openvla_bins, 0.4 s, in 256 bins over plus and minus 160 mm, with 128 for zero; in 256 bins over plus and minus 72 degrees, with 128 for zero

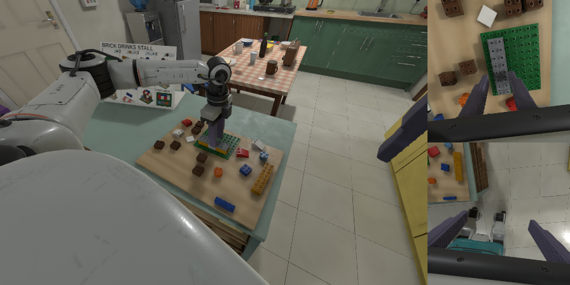R 256 40 160, 0 70 71, 75 47 -46, 128. L 11 -11 635, 0 70 71, 50 -61 61, 42. Base. Head 41 45. Camera 512, 0 -70 -71

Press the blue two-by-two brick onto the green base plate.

128 128 128 128 128 128 255 177 166 94 128 139 139 84 128 128 128 128 128
